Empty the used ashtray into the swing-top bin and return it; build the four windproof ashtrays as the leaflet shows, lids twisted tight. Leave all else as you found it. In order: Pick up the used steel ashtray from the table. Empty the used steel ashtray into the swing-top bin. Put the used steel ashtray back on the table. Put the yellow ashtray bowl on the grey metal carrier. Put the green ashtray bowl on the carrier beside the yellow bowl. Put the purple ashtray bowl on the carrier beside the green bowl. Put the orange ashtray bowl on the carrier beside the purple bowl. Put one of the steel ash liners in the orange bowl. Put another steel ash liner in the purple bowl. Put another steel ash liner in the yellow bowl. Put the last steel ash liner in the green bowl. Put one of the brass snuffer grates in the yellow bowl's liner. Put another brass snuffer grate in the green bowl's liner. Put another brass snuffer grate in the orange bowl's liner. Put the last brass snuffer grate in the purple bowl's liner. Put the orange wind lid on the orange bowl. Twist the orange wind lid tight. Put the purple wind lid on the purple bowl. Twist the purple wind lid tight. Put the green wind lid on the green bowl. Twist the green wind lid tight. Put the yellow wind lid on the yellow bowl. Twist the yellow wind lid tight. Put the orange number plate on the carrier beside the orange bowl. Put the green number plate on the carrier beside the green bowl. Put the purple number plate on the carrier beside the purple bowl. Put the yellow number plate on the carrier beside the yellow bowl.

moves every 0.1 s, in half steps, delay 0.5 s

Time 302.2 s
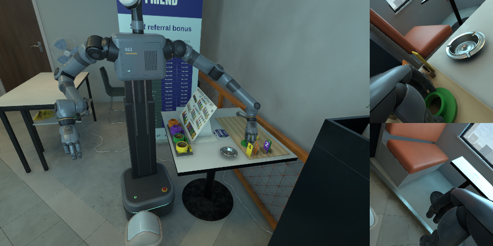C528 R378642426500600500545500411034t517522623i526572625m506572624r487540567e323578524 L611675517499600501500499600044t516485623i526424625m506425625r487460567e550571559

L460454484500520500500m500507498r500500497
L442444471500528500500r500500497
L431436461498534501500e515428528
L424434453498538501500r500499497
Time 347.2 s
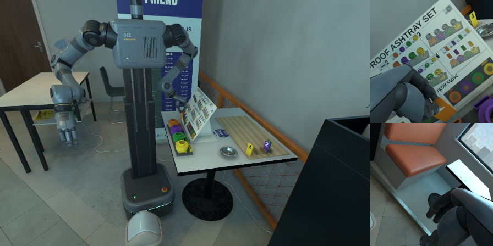C528 R378625426500600500545500411034t517522623i526572625m506572624r487540567e323561524 L496647565507600501402507481000t517461623i524445625m506446625r487458556e508548617

hold
L499504498501504502500
L498508496499508503500
L498510496499508503500
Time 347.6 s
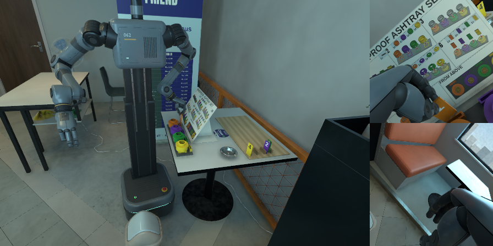C528 R378625426500600500545500411034t517522623i526572625m506572624r487540567e323561524 L495652568508600502403508476000t517461623i524445625m506446625r487458556e505550616

L496510497500506500500
L497510499500504500500
L500510500t502491498r500499500
L500512500
L500512500
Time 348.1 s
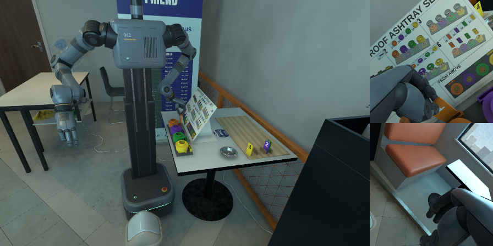C528 R378625426500600500545500411034t517522623i526572625m506572624r487540567e323561524 L495653568507600502402507479000t517461623i524445625m506446625r487458556e506550616

L500510500
L502510499
L500512500
L500512500e504510494
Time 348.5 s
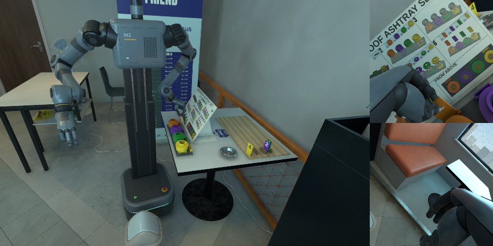C528 R378625426500600500545500411034t517522623i526572625m506572624r487540567e323561524 L495655567506600501402506482000t517461623i524445625m506446625r487458556e506551616

L500510500
L500508500
hold
hold
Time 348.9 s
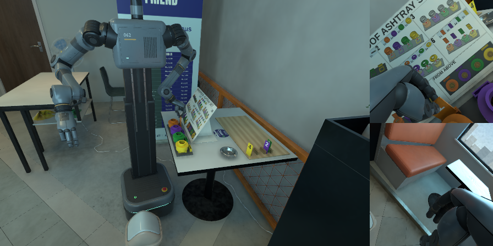C528 R378625426500600500545500411034t517522623i526572625m506572624r487540567e323561524 L495657567506600501402506483000t517461624i524445625m506446625r486457556e505553615

hold
L500502500
L500504500t501493497i500505498m500504498
L500504500t500498499i500502499m500501499
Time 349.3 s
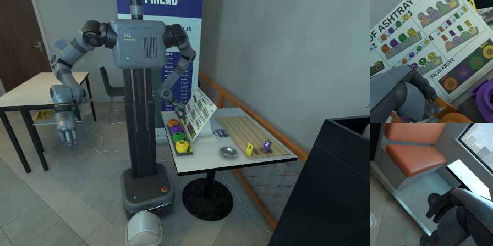C528 R378625426500600500545500411034t517522623i526572625m506572624r487540567e323561524 L495660567506600501402506482000t517461624i524445625m506446625r486457556e506555614

Lt500501500i500499500m500499500
Lt500501500i500498500m500498500
Lt500502500i500498500m500498500
Lt500502500i500497500m500497500
Lt500506500i501495500m500494500r500501502
Lm500494500r500501505
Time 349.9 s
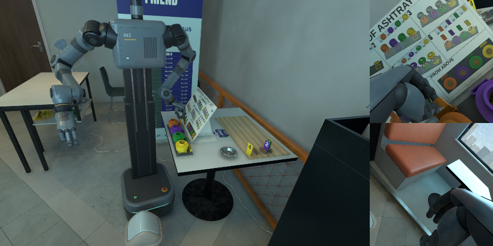C528 R378625426500600500545500411034t517522623i526572625m506572624r487540567e323561524 L495660567506600501402506482000t517462623i524445625m506446625r486457556e505555614

Lr500503506
Lr500502506
Lr500501505
L500498500r500500504
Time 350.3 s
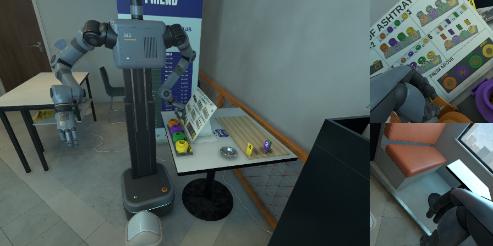C528 R378625426500600500545500411034t517522623i526572625m506572624r487540567e323561524 L495660567506600501402506482006t517464624i525442625m506443625r486457556e505555614

L500496500
L500486500
L500474500
L500462500
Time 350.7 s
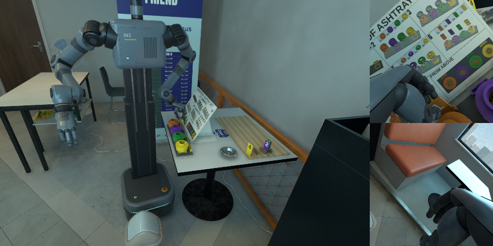C528 R378625426500600500545500411034t517522623i526572625m506572624r487540567e323561524 L495660567506600501402506482015t517469623i525438625m506438625r487460562e505555614

L501456497
L503460476500506500500
L506468450500512500500e518504491
L512468427500518500500
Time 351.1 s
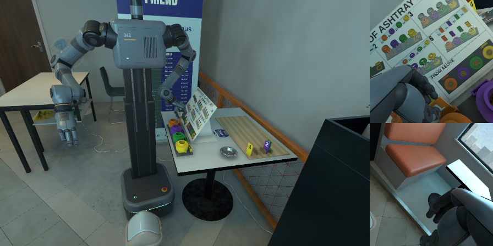C528 R378625426500600500545500411034t517522623i526572625m506572624r487540567e323561524 L494659567506600501402506482015t517469623i525438625m506438625r487460566e506554614

L516466413501520502500
L521464404501522502500
L524464402500522500500e527528470
L529464402498522501500e532528466
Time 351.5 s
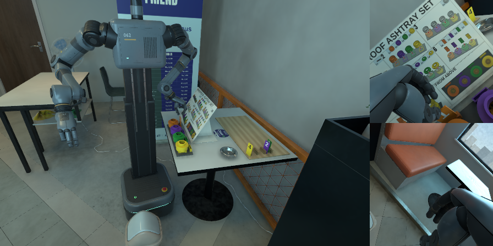C528 R378625426500600500545500411034t517522623i526572625m506572624r487540567e323561524 L495650564506600501401506485015t517469623i525438625m506438625r487460566e507550616

L534464404498522501500e533526463
L539466406500522500500e535524462
L545468407500520500500e535520459
L551470411501518502500e539516458
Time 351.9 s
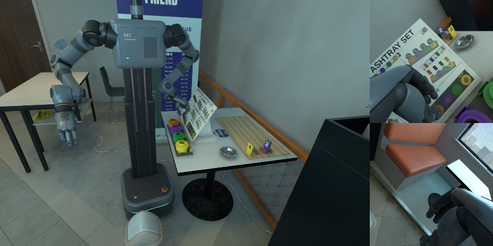C528 R378625426500600500545500411034t517522623i526572625m506572624r487540567e323561524 L499642544505600501400505501015t517469623i525438625m506438625r487460566e511554612

L560470415499516503500e542508458
L570474421498514501500e543500462
L578478429500512500500e543494465
L585482438500510500500e541486470
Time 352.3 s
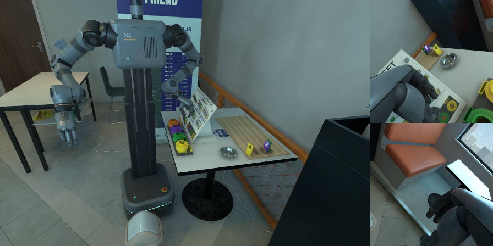C528 R378625426500600500545500411034t517522623i526572625m506572624r487540567e323561524 L505636526505600500401505515015t517469623i525438625m506438625r487460566e519560604

L593484448498506501500e539478475
L599490461e536474482
L604494471500498500500
L605498482500496500500
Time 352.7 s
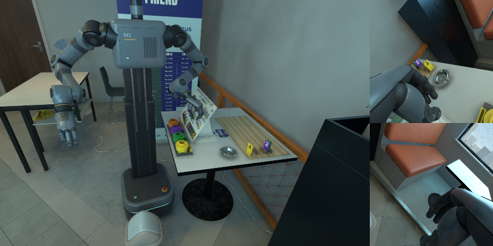C528 R378625426500600500545500411034t517522623i526572625m506572624r487540567e323561524 L520629505503600499404504528015t517469623i525438625m506438625r487460566e527562595

L605502491500492500500
L607506499500490500500e518480491
L607508503500488500500e519480488
L607508508500488500500e514486488
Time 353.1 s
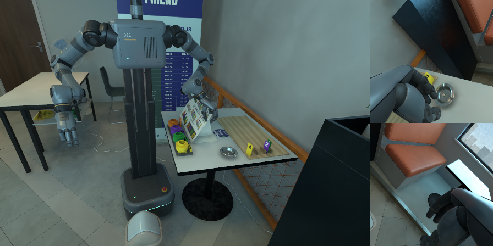C528 R378625426500600500545500411034t517522623i526572625m506572624r487540567e323561524 L538627496503600499405503532015t517469623i525438625m506438625r487460566e536558589

L607510511500486500500e512492487
L607512515499484498500e511498483
L605512516499484498500e511502481
L606512518500484500500e511504477
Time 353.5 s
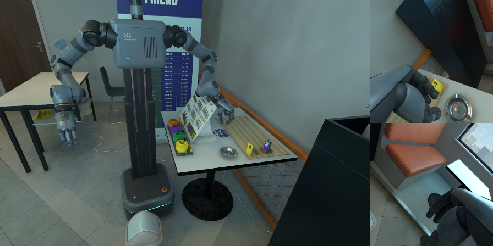C528 R378625426500600500545500411034t517522623i526572625m506572624r487540567e323561524 L564628493502600500403502526015t517469623i525438625m506438625r487460566e540553587

L606512518500484500500e511508469
L606514518500482500500e510512463
L605514516500482500500e511514456
L605512516500482500500e511516447
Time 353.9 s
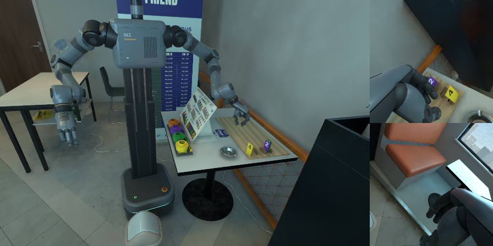C528 R378625426500600500545500411034t517522623i526572625m506572624r487540567e323561524 L587630496502600500401502515015t517469623i525438625m506438625r487460566e543551583

L603512512500482500500e510518436
L594510508500484500500e509516430
L583510505500486500500
L568506501499490498500
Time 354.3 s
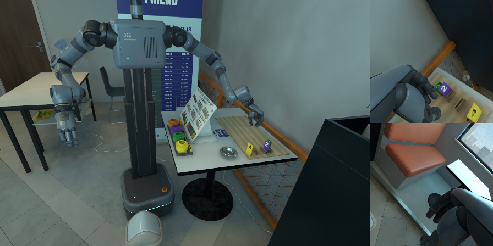C528 R378625426500600500545500411034t517522623i526572625m506572624r487540567e323561524 L608633499501600500400501504015t517469623i525438625m506438625r487460566e546553577

R500500500 L546504499500492500500
L524502499502496499500
hold
hold
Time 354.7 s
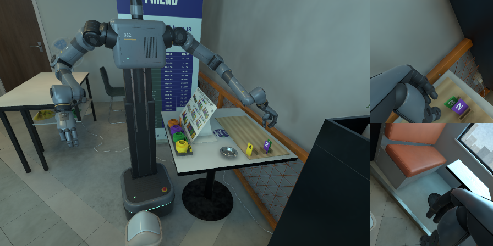C528 R378625426500600500545500411034t517522623i526572625m506572624r487540567e323561524 L632635502500600500401500490015t517469623i525438625m506438625r487460566e548556563

hold
L500502500
R500510500e500510500 L500510500e500508500
R500526500e500526500 L499526498e501524502
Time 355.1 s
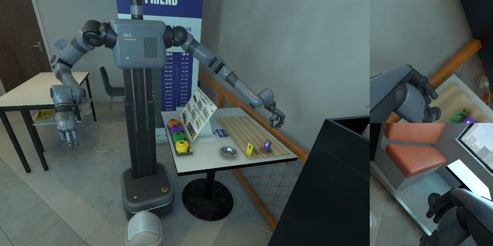C528 R378625426500600500545500411034t517522623i526572625m506572624r487540567e323561524 L641636502499600500401499485015t517469623i525438625m506438625r487460566e549558551

R500540500e500540500 L500540500e500540500
R500550500e502546499 L500550500e497546495
R500552500e503546501 L500552500e498546492
R500546500e502544499 L500546500e498544496
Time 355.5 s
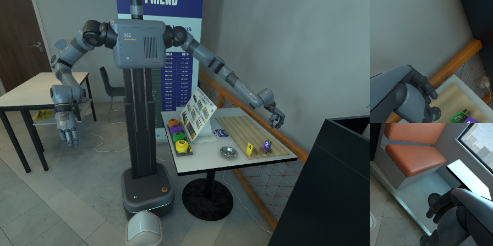C528 R378625426500600500545500411034t517522623i526572625m506572624r487540567e323561524 L641636502500600500401500485015t517469623i525438625m506438625r487460566e549558551

R500540500e500542500 L500540500e500542500
R500532500e497538499 L500532500e503538505
R500518500e496526500 L500518500e503526510
hold
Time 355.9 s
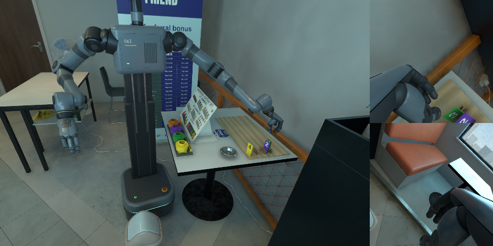C528 R378635426500600500545500411034t517522623i526572625m506572624r487540567e323569524 L641646502500600500401500485015t517469623i525438625m506438625r487460566e548565550

hold
hold
hold
L501510502497500515500
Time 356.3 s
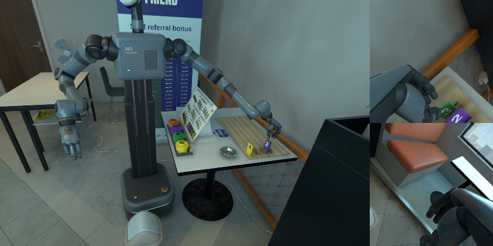C528 R378643426500600500545500411034t517522623i526572625m506572624r487540567e324578524 L641654501500600500401500485015t517469623i525438625m506438625r487460566e548575550

L501518502494500528500
L502512499496500522500
hold
hold
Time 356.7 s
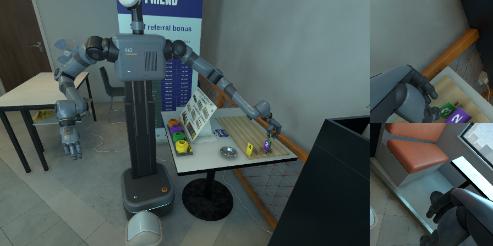C528 R378643426500600500545500411034t517522623i526572625m506572624r487540567e323579524 L641654502500600500401500485015t517469623i525438625m506438625r487460566e549576551

L499500503
hold
hold
L502504499
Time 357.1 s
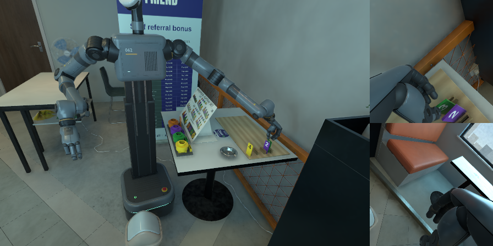C528 R378643426500600500545500411034t517522623i526572625m506572624r487540567e323579524 L641657502486599497402485485015t517469623i525438625m506438625r487460566e549575543

L501508502499502498500
L501510502
L499510503
L500510500
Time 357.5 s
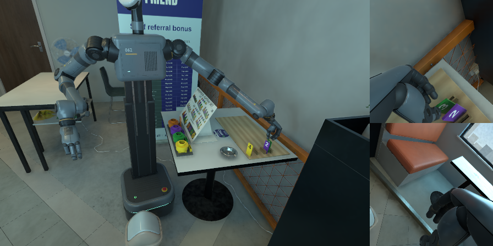C528 R378643426500600500545500411034t517522623i526572625m506572624r487540567e323579524 L641657502486599497402486485015t517469623i525438625m506438625r487460566e549575542

L501512502t500499500i500501500m500501500
L502512499t500495500i500505500m500505500
L502510499
L500508500502500499500t500495500i500505500m500505500
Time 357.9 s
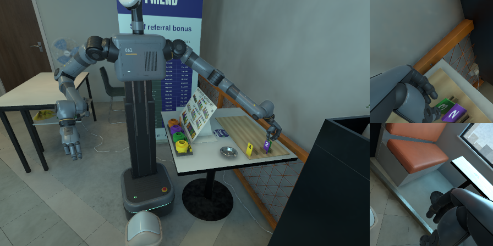C528 R378643426500600500545500411034t517522623i526572625m506572624r487540567e323579524 L641658502487599497402486486015t517469623i525438625m506438625r487460566e549575542

L500508500t500496500i500505500m500505500
L501506502501500497500t500496500i500505500m500505500
L500500500501500493500t500496500i500505500m500505500
L497500499501500493500t500497499i500501499m500501499
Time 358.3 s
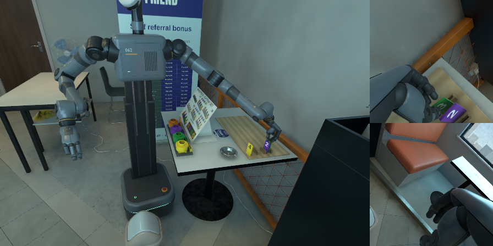C528 R378643426500600500545500411034t517522623i526572625m506572624r487540567e323579524 L641661502486599497402486486010t517467624i525440625m506440625r487460566e548576538

L498500501501500493500t501492497i500503498m500501498r500500498
Lt501489495i500504497m500503497r500500497
Lt501490496
Lt501491497i499506498m500505498r500500497
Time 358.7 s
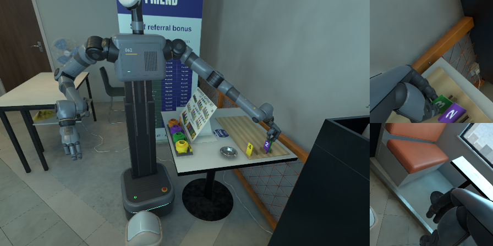C528 R378643426500600500545500411034t517522623i526572625m506572624r487540567e323579524 L641662502487599498402487486002t517463624i524445625m506445625r487460566e547576535

Lr500500497
L498500501
R500494500 L498494501r500500497e500494504
R500480500e500480500 L500480500e502480504
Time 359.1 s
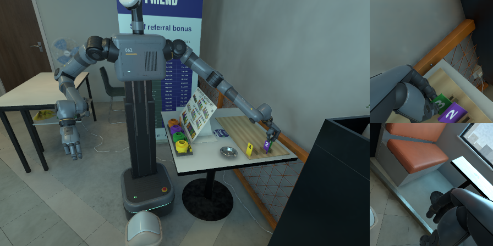C528 R378643426500600500545500411034t517522623i526572625m506572624r487540567e323579524 L641662502492600499401492486000t517461623i524445624m506445624r487460564e547577540

R500464500e500466500 L500464500e502464504
R498452501e498456501 L500450500r500499498e503456510
R498450501e498454501 L500448500e503456510
R500456500e500458500 L500454500e501460506
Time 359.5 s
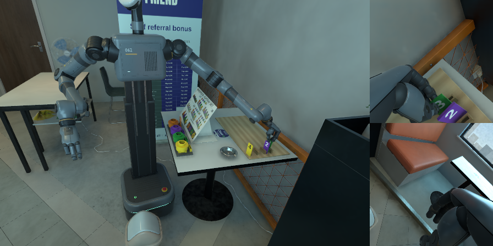C528 R378643426500600500545500411034t517522623i526572625m506572624r487540567e323579524 L641662502492600499401492486000t517462623i524445625m506446624r487460561e547578541

R500462500e500462500 L498462501r500499499e498462501
R500462500e500460500 L500464500e499460498
R500466500e500462500 L500466500e498462496
R500476500e504468500 L500474500e495466487
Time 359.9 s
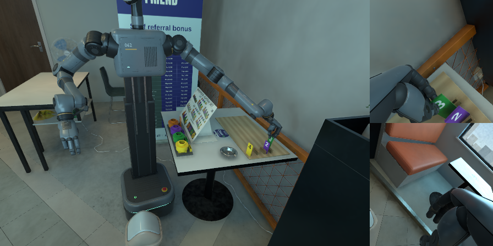C528 R378634426500600500545500411034t517522623i526572625m506572624r487540567e323573524 L641653502492600499401492486000t517462623i524445625m506446624r487459558e548571542

hold
hold
hold
hold
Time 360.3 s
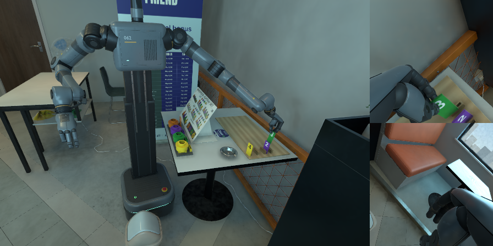C528 R378625426500600500545500411034t517522623i526572625m506572624r487540567e323564524 L641645502492600499401492486000t517462623i524445625m506446624r487458557e548562543

hold
L496472500499498498500
L483448497501498497500
L453444492501500497500
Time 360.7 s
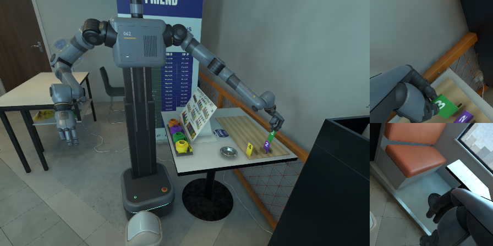C528 R378624426500600500545500411034t517522623i526572625m506572624r487540567e323560524 L641643502492600499401492486000t517462623i524445625m506446624r487458557e547558541

L422458484501500497500
L402472480500504496500
L393484476499508498500
L391490475500512500500e490490555
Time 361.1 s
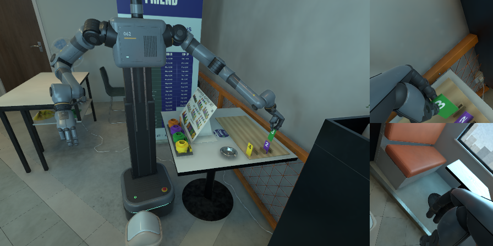C528 R378623425500600500545500411034t517522623i526572625m506572624r487540567e323560524 L640639502493600498401493485000t517462623i524445625m506446624r487458557e548557544

L392492479502514499500e491488545
L392494481500514500500e490494541
L391492484500512500500e489498535
L390490487500512500500e488500529
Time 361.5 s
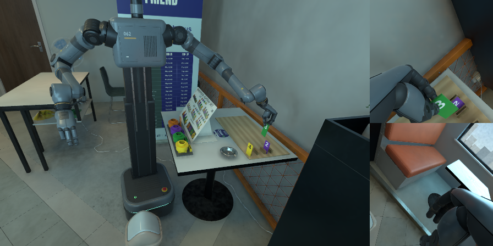C528 R378623426500600500545500411034t517522623i526572625m506572624r487540567e323560524 L623631499497600499401496487000t517462623i524445625m506446624r487458557e548555563

L390492487500514500500e486502525
L390494491500512500500e486506521
L389494494500510500500e487508518
L389498498500510500500e485512514
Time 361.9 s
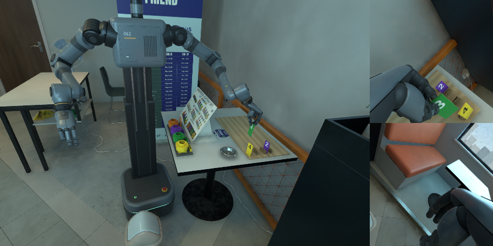C528 R378623426500600500545500411034t517522623i526572625m506572624r487540567e323560524 L600629494498600499400498497000t517462623i524445625m506446624r487458557e546553574

L391498502502508499500e482516514
L392500508502506499500e479520511
L392504513499504498500e477522512
L391510520e474526511
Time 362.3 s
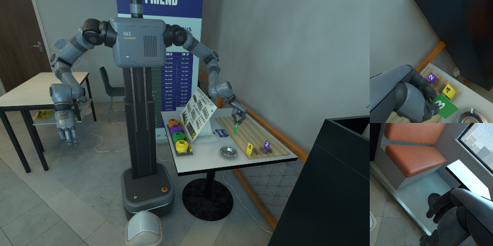C528 R378623426500600500545500411034t517522623i526572625m506572624r487540567e323560524 L576627492499600499400499505000t517462623i524445625m506446624r487458557e543553580

L395516527500498500500e469532509
L401522535500492500500e462536508
L404530540499488498500e456536511
L410540548501484497500e451534514
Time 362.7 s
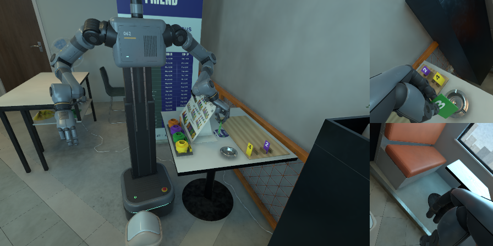C528 R378623426500600500545500411034t517522623i526572625m506572624r487540567e323560524 L555626493500600500401500511000t517462623i524445625m506446624r487458557e539557583

L419548557501480497500e446532517
L433556561501476497500e446526521
L446562561502474499500e447522520
L462558553500476500500e456516516
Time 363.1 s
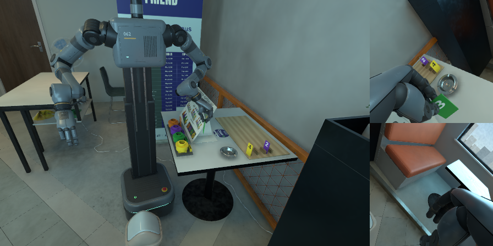C528 R378623426500600500545500411034t517522623i526572625m506572624r487540567e323560524 L530630500501600499400501507000t517462623i524445625m506446624r487458557e532563586

L474550542500480500500
L486544530501486497500
L493540522501490497500
L497524511
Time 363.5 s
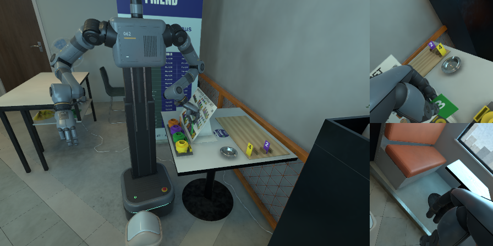C528 R378623426500600500545500411034t517522623i526572625m506572624r487540567e323560524 L513641512504600499400504492000t517462623i524445625m506446624r487458557e521570589

L500508504500498500500
hold
hold
hold
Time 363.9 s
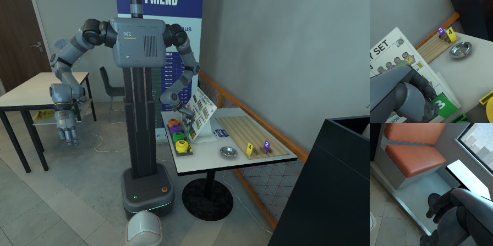C528 R378623426500600500545500411034t517522623i526572625m506572624r487540567e323560524 L508650520505600500402505479000t517462623i524445625m506446624r487458557e513573592

L496502497499502503500
L494506496499504503500
L492508497499504503500
L494508496498504501500
L496508497498502501500
L500510500
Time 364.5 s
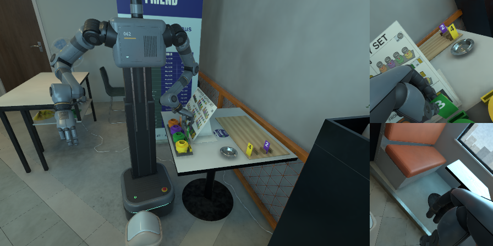C528 R378623426500600500545500411034t517522623i526572625m506572624r487540567e323560524 L508653522506600500403506477000t517462623i524445625m506446624r487458557e511574592

L500512500
L500512500
L500510500
L500510500
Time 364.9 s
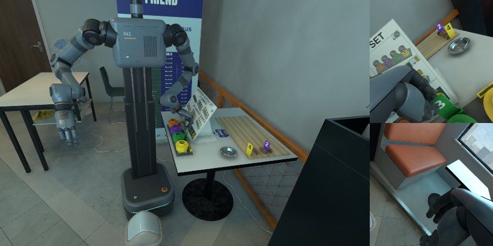C528 R378623426500600500545500411034t517522623i526572625m506572624r487540567e323560524 L507655521504600499402504479000t517462623i524445625m506446624r487458557e511574592

L500510500
L500512500
L500512500e505502493
L500510500
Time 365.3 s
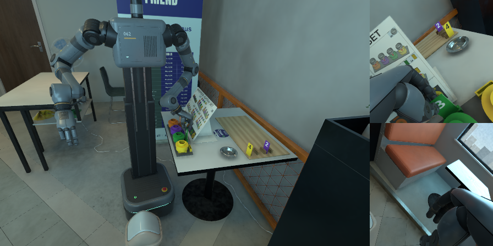C528 R378623426500600500545500411034t517522623i526572625m506572624r487540567e323560524 L506657521504600499402503479000t517462623i524445625m506446624r487458557e511575591

hold
L500502500
hold
hold
